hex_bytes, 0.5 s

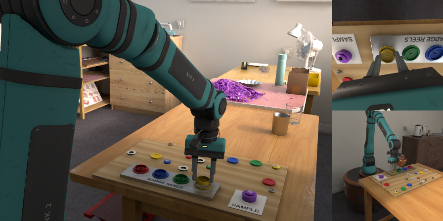R 121 458 862, 0 100 0, -97 0 23, 39. Camera 508, 1 29 96, 100 -3 0

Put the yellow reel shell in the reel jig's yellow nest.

80480284E800800800B17
